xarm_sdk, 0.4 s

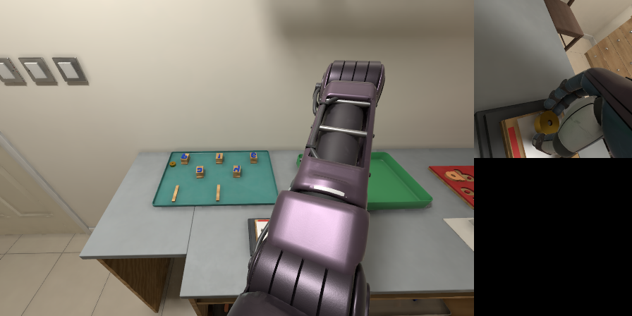R -6 -517 54, 4 -1 -100, -95 30 -4, 31, tips 13 17 105, 20 61 106, 5 61 106, -8 34 56, -18 33 50. Base. Head -59 40. Camera 93 -76 612, 39 -65 -65, -86 -52 0
arm.set_servo_cartesian([-5.8, -517.3, 54.1, -177.6, 0.0, -107.3])
arm.set_gripper_position(329)
arm.move_thumb(12.9, 17.4, 104.6)
arm.move_index(19.8, 61.3, 105.6)
arm.move_middle(4.8, 61.1, 105.7)
arm.move_ring(-8.3, 33.9, 55.5)
arm.move_little(-17.6, 33.1, 49.8)
base.move(0.0, 0.0, 0.0)
head.move(-58.9, 40.1)

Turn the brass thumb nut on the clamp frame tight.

arm.set_servo_cartesian([-4.3, -515.9, 54.2, -177.3, -0.2, -81.1])
arm.set_gripper_position(330)
arm.move_thumb(13.0, 17.0, 104.7)
arm.move_middle(4.8, 60.9, 105.7)
arm.move_ring(-8.4, 34.0, 54.9)
arm.move_little(-18.2, 33.1, 49.2)
base.move(0.1, 0.0, 0.0)
